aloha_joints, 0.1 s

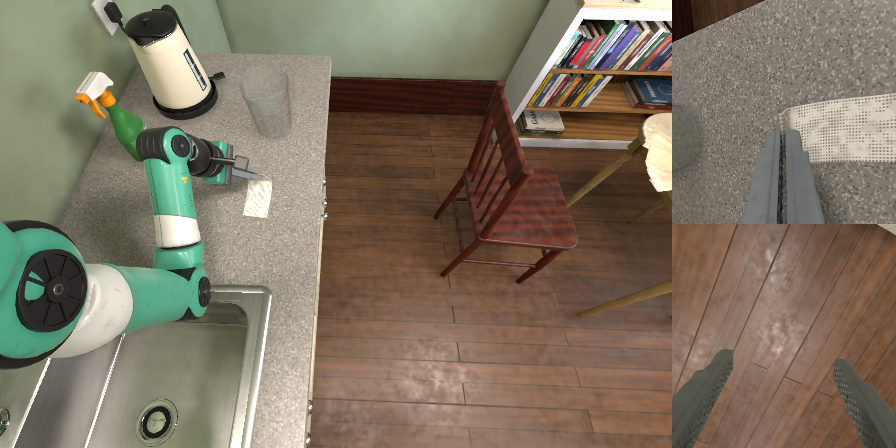R joints -1 29 26 0 -55 1, 347 -194 698, 0 0 -100, 0 100 0, 80. L joints 76 10 119 -158 103 -93, 181 549 976, 45 29 -84, -34 -82 -46, 2. Torso joints 357. Base. Head 71 62. Camera 220 61 1575, 15 45 -88, 95 -32 0
[1.323, 0.168, 2.081, -2.755, 1.797, -1.620, 0.03, -0.017, 0.499, 0.461, 0.000, -0.960, 0.017, 1.00, 0.357, 0.000, 0.000, 0.000, 1.248, 1.082]

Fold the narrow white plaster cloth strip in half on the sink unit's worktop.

[1.327, 0.131, 2.111, -2.750, 1.766, -1.632, 0.00, -0.016, 0.497, 0.465, 0.000, -0.962, 0.016, 1.00, 0.357, 0.000, 0.000, 0.000, 1.246, 1.082]
